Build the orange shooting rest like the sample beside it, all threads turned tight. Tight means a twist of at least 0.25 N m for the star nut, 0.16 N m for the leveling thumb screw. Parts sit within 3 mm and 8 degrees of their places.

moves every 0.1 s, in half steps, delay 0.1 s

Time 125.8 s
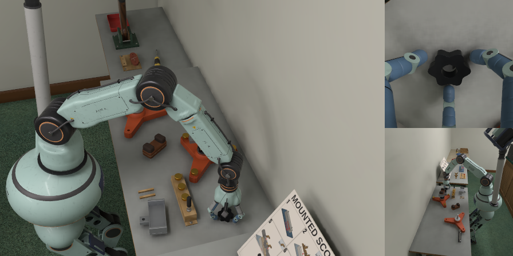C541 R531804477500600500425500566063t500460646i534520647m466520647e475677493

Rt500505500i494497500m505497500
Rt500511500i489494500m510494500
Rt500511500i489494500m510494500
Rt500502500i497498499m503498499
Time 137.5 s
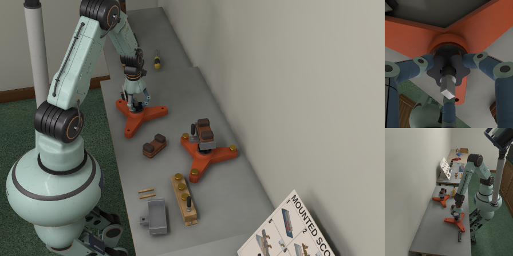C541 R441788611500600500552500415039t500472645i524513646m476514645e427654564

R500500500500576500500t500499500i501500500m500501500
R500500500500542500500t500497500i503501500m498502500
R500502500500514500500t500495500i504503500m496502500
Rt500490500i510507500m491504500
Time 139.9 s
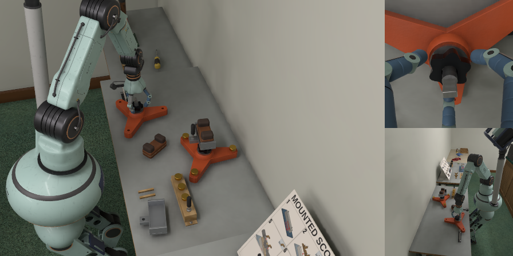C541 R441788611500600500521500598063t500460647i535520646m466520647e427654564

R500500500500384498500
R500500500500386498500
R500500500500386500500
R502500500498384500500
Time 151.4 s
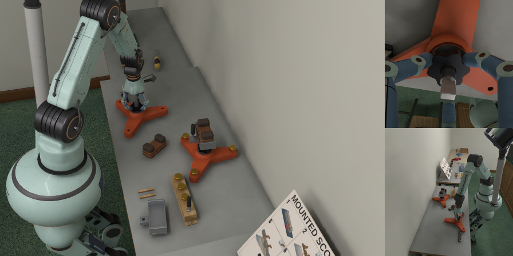C541 R441789611500600500496500400046t500468646i527514646m474515646e427655564

Rt500494501i505504501m494503501
R500502500500496500500t500499501
R500502500500472500500t500501500
R500500500500444500500
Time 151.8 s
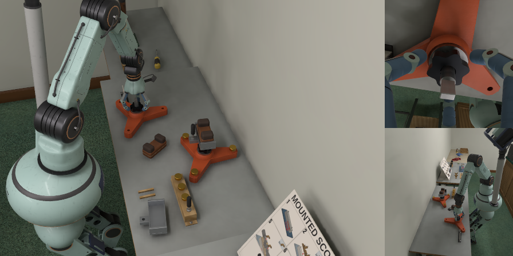C541 R441789611500600500497500400063t500460647i534519646m466520647e427655564

R500500500500418500500
R500500500500400500500
R500500500500392500500
R500500500500390500500
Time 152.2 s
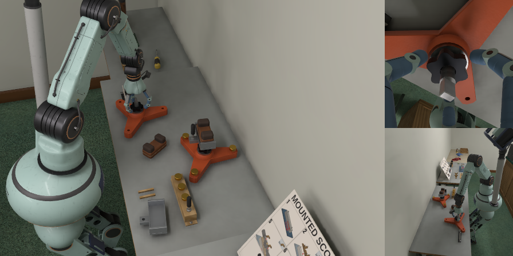C541 R441789611500600500551500414063t500461646i534519647m466520647e427655564

R500500500500388500500
R500500500500390500500
R500500500500390500500
R500500500500390500500
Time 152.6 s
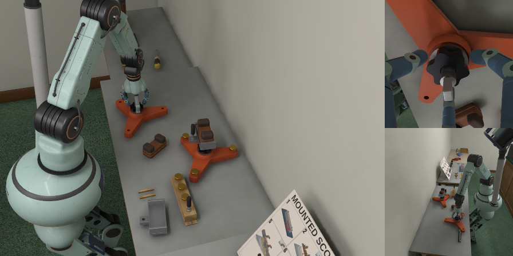C541 R441789611500600500598500479063t500461646i534519647m466520647e427655564

R500500500500390500500
R500500500500390500500
R500500500500390500500
R500500500500390500500
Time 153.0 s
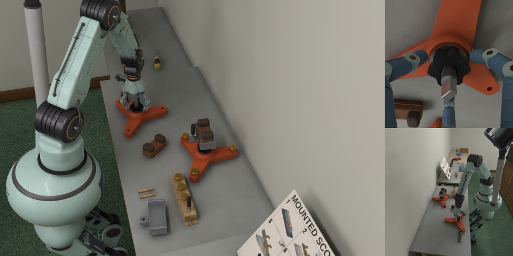C541 R441789611500600500582500557063t500461646i534519647m466520647e427655564

R500500500500390500500
R500500500500390500500
R500500500500390500500
R500500500500390500500
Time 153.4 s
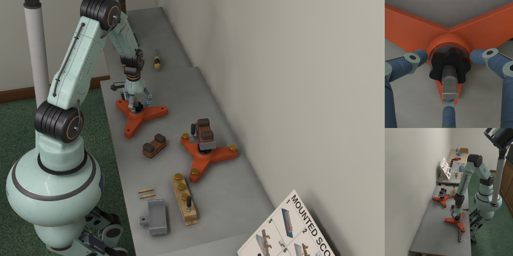C541 R441789611500600500514500599063t500461646i534519647m466520647e427655564

R500500500500390500500
R500500500500392500500t500505500i495497500m505497500
R500500500500408498500t500511500i489494500m511494500
R500500500500430498500t500512500m511494500
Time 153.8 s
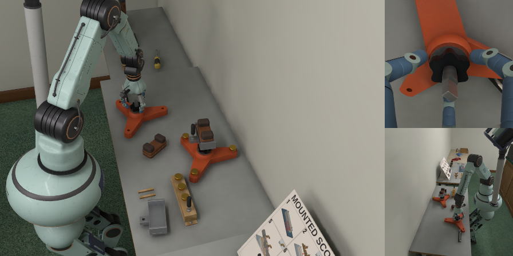C541 R441789611500600500437500578061t500461646i533519647m467519647e427655564

R500500500500460500500t500501500i497499499m503498499
Rt500505497i490494495m511493494
Rt500514493i479488489m521487488
R500498498500500500500t500520491i473485485m527484485
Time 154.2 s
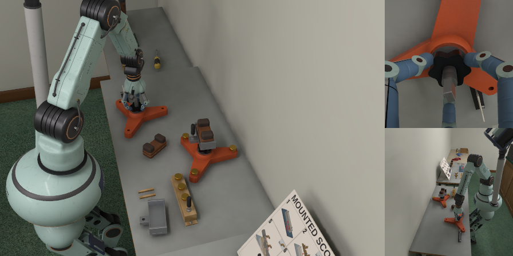C541 R441789611500600500415500553044t500470646i526515646m474516646e427655564

Rm525485486
Rt500517493i475486486
R500496498500506500500
R500496500500530500500
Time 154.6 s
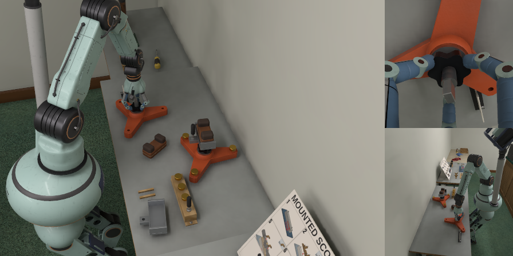C541 R441789611500600500415500553039t500473644i524514645m476514645e427655564

R500496498500560500500
R500496498500588500500
R502498498500608500500
R502498498500618500500
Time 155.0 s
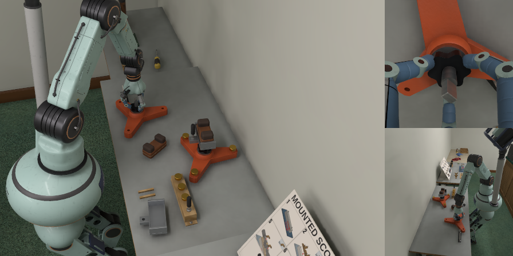C541 R441789611500600500451500587039t500473644i524514645m476514645e427655564

R500496498500620500500
R500496498500618500500
R502498498502620500500
R502496498502620500500
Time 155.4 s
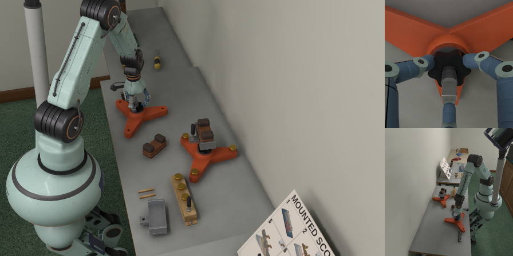C541 R441789611500600500535500594039t500473644i525513645m477515645e427655564

R500496498500620502500
R500498498500618502500
R502496498500616500500
R500496498500600500500
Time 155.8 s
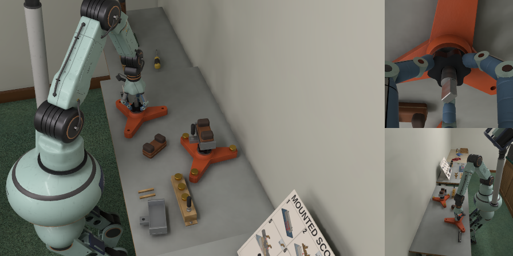C541 R441789611500600500594500533039t500472645i525513645m477514645e427655564

R500496498500580500500i473488486m523486487
R500496498500556500500
R500496498500536500500
R500496498500526500500
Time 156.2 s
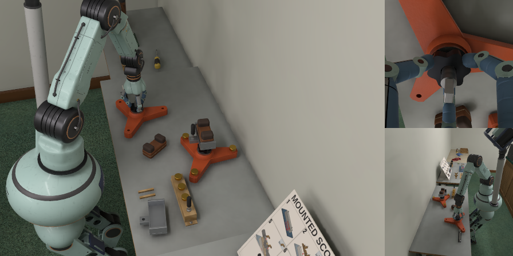C541 R441789611500600500598500481039t500472645i525513645m477514645e427655564

R500496498500524500500
R500496498500524500500
R502496500500526500500
R502496500500526500500i472490486
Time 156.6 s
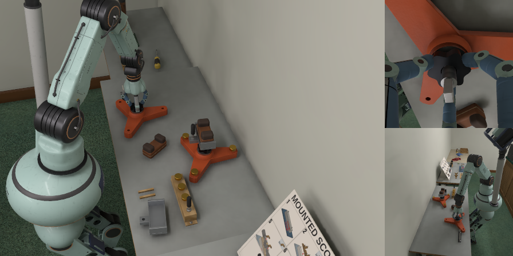C541 R441789611500600500593500464039t500472645i525512645m477515645e427655564

R502496500500526500500
R500496498500526500500
R500496498500526500500
R500496498500524500500
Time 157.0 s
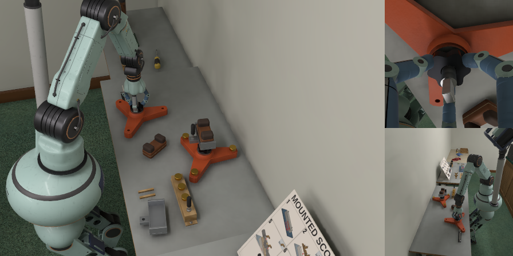C541 R441789611499600500585500447039t500472645i525513645m477514645e427655564

R502496498500524500500
R502496500500526500500
R502496500500526500500
R502496500500526500500
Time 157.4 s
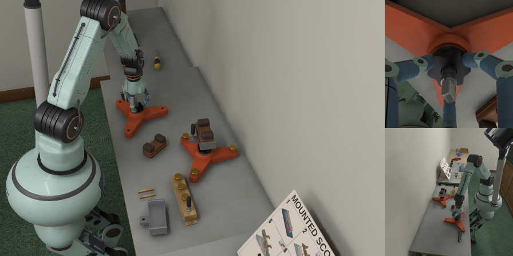C541 R441789611499600500574500433039t500472645i525512645m477515645e427655564

R502496500500526500500i472491486m522485488
R502496500500520500500
R502496500500514498500i471492485
R502496500500512498500i470493485m520484488
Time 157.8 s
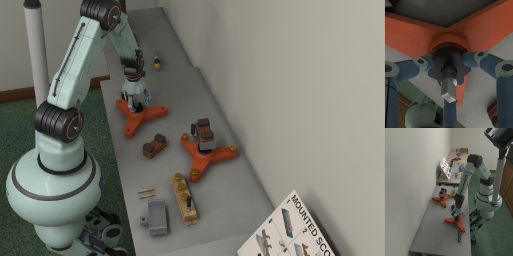C541 R441789611500600500564500423039t500472645i526511645m478515645e427655564

R502496500500512500500
R504496501500512500500
R504496501500512500500
R502496500500512500500i469494485m519482488
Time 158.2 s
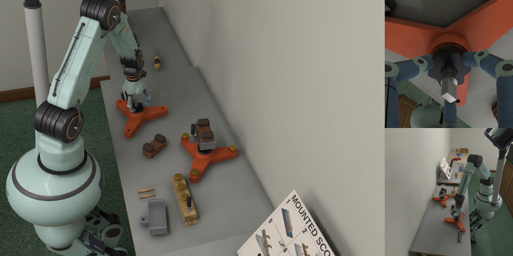C541 R441789611500600500560500420039t500472645i526511645m478515645e427655564

R500500500500498500500
hold
hold
hold
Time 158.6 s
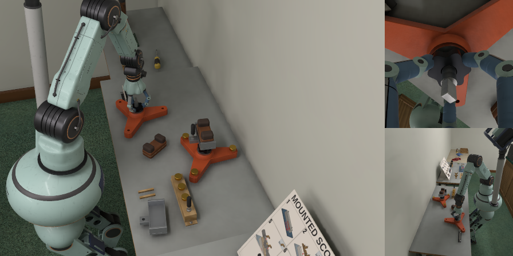C541 R441789611500600500561500421039t500472645i526512645m478515645e427655564

hold
R500500498500502500500t500509497i485495494m510491495
Rt500501500i499500500m501500500
Rt500498500i502501500m498501500
R500500500t500496500i503502500m496502500
Rt500493500i505505500m492503500
Rt500491501i506507501m489504501
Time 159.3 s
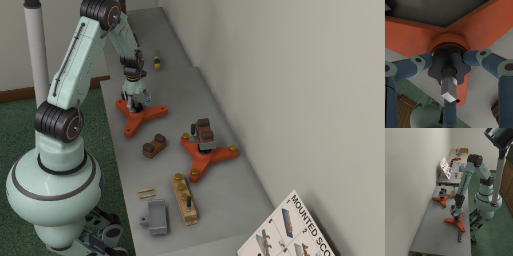C541 R441789611500600500560500420046t500468645i529513645m475517645e427655564

R500500500500500500500t500494501i504506501m492503501
Rt500497501i502503501m496501501
R500492500m499500501
R500480500
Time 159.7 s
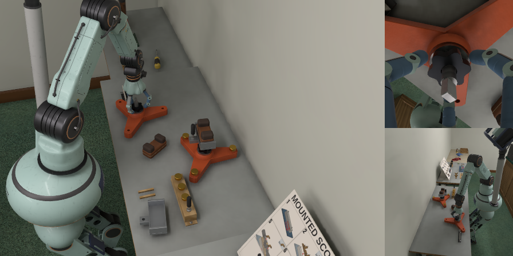C541 R441789611500600500560500420062t500461646i534519646m466520646e427655564

R500462500
R500444500
R500436500t500511500i490495500m509494500
R500440498500498500500t500506499i492496498m508496498
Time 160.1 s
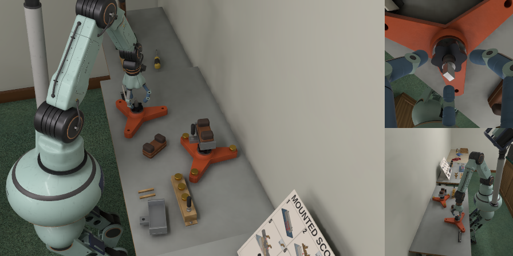C541 R441780611500600500560500420061t500461646i534519646m467519647e425650560

R506446489500494500500t500503500i497498500m503498500
R513450474500488500500t500504500i496498500m504498500
R524458452500478500500t500509498i490494497m510494497
R535466430498466500500t500503500i497498500m503498500
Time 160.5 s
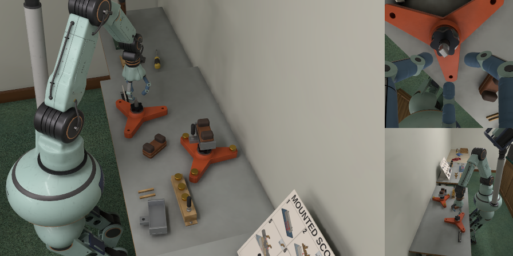C541 R443768607500600501566500425045t500469646i526515646m474515646e422644551

R543476411498456500500t500506499i492495498m508495498
R549484400500450500500t500512496i485491494m515491494
R553492390500448500500t500501500i498499500m502499500
R553500390498448500500t500494502i507504503m493504503
